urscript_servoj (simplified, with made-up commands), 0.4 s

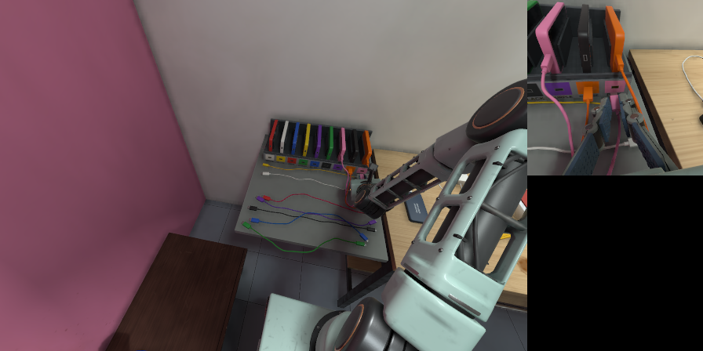R joints 27 53 19 124 3 -54 -39, 623 -99 45, 84 -14 -52, 4 -95 31, 15. Torso joints 324. Base. Camera -4 154 697, 63 16 -76, 24 -97 0
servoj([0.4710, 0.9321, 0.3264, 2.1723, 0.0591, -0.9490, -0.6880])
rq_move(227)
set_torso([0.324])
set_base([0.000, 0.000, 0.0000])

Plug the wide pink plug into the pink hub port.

servoj([0.4785, 0.9406, 0.3289, 2.1392, 0.0556, -0.9221, -0.6940])
rq_move(255)
set_base([0.000, 0.000, 0.0001])
